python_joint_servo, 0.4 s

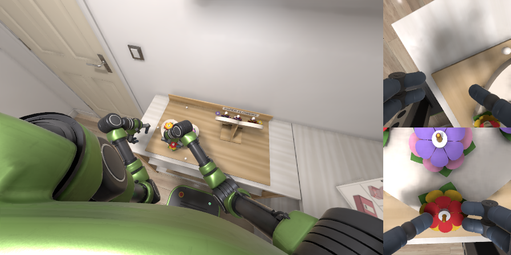R joints -50 16 90 27 -76 138, 384 218 48, 0 0 -100, 5 -100 0, 34, tips 0 -26 129, 12 25 131, -12 25 131. L joints 46 -6 128 41 -106 121, 355 407 111, 0 0 -100, 86 -50 0, 53, tips 0 36 133, 12 -34 134, -12 -35 135. Torso joints 621. Base. Camera 98 21 811, 49 14 -86, 28 -96 0
right.servo_j([-0.875, 0.278, 1.577, 0.468, -1.330, 2.405])
right.gripper.move(0.034)
right.move_thumb(0.000, -0.026, 0.129)
right.move_index(0.012, 0.025, 0.131)
right.move_middle(-0.012, 0.025, 0.131)
left.servo_j([0.806, -0.112, 2.241, 0.710, -1.849, 2.110])
left.gripper.move(0.053)
left.move_thumb(0.000, 0.036, 0.133)
left.move_index(0.012, -0.034, 0.134)
left.move_middle(-0.012, -0.035, 0.135)
torso.move(0.621)
base.move(0.000, 0.000, 0.000)

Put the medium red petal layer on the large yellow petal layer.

right.servo_j([-0.876, 0.278, 1.575, 0.468, -1.327, 2.404])
right.gripper.move(0.031)
right.move_thumb(0.000, -0.024, 0.129)
right.move_index(0.012, 0.023, 0.131)
right.move_middle(-0.012, 0.023, 0.130)
left.gripper.move(0.054)
left.move_index(0.012, -0.035, 0.134)
